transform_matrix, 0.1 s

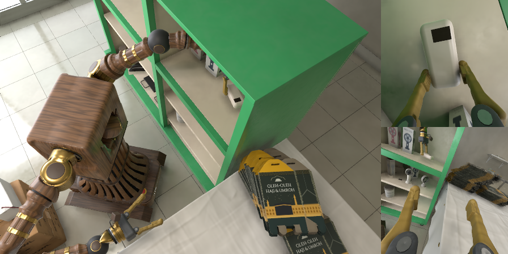R 389 -287 62, 66 74 -10, 75 -65 10, 100. L 619 312 53, 15 -22 -96, -83 -55 0, 60. Camera 552 -466 1076, -7 47 -88, 98 19 2
right matrix: -0.007 0.750 0.661 0.389 0.146 -0.653 0.743 -0.287 0.989 0.101 -0.105 0.062; gripper: 0.100
left matrix: 0.531 -0.834 0.148 0.619 -0.803 -0.552 -0.225 0.312 0.269 0.001 -0.963 0.053; gripper: 0.060

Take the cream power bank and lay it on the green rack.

right matrix: -0.016 0.859 0.512 0.408 0.188 -0.501 0.845 -0.234 0.982 0.109 -0.154 0.082
left matrix: 0.407 -0.907 0.111 0.584 -0.873 -0.422 -0.244 0.265 0.269 0.002 -0.963 0.068; gripper: 0.047
